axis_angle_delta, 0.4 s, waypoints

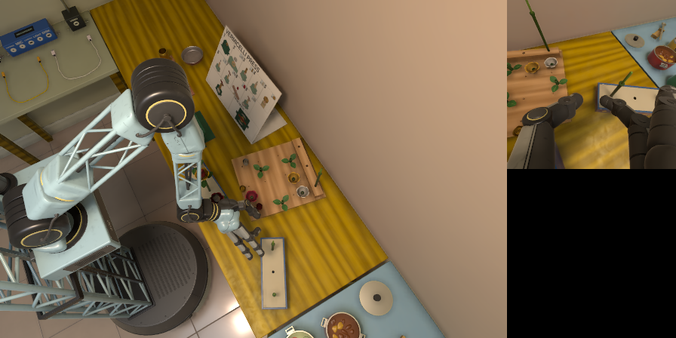R 578 -208 178, 62 -37 -69, -46 -89 7, 29, tips 0 -27 176, 30 117 164, 0 25 178, -30 117 164. Base. Camera 468 -498 1401, 16 36 -92, 87 -49 -4

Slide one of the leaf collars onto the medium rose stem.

position: 5.9 7.1 -0.7; rotation: 0.05 0.28 0.96 11.3; gripper: 3.0; thumb: 0.0 0.0 0.0; index: 0.0 0.7 -0.6; middle: 0.0 0.0 -0.1; ring: 0.0 0.7 -0.6
base: 0.0 0.0 0.0
